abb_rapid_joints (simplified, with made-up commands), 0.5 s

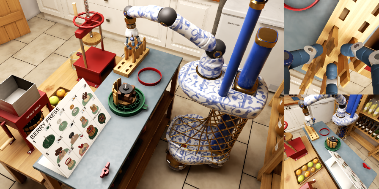R joints -27 53 -50 79 39 71 -24, 589 -19 169, -9 -1 -100, 100 -4 -9, 30, tips 0 -23 146, 20 12 146, -20 11 146. Torso joints 579. Base. Camera -34 1184 1164, 28 -61 -74, -90 -43 1
MoveAbsJ [-26.9,53.4,-49.7,78.6,38.9,71.3,-24.4], v10, fine, tool0;
g_MoveTo 30.4;
Set_thumb [0.0,-23.3,146.4];
Set_index [20.3,12.0,146.1];
Set_middle [-19.7,11.5,146.5];
Set_torso [578.9];
Set_base [0.0,0.0,0.0];

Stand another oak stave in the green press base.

MoveAbsJ [-26.3,56.9,-48.9,79.1,41.5,68.4,-25.8], v80, fine, tool0;
g_MoveTo 14.9;
Set_thumb [0.0,-14.5,146.4];
Set_index [14.6,8.4,146.1];
Set_middle [-12.9,7.0,146.5];
Set_base [0.0,-0.1,0.0];
